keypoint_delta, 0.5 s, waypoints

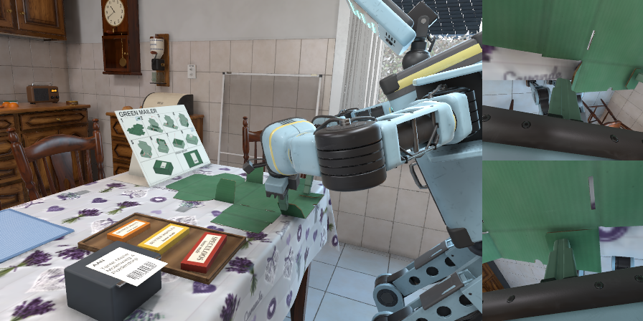R 241 371 1109, -19 91 -38, 39 42 82, 0. L 131 337 877, 18 91 37, 40 -41 82, 0. Base. Camera 394, 1 24 97, 100 -3 0

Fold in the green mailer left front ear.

R500507500502500500502499500 L529498556503496507499500500 B500500500
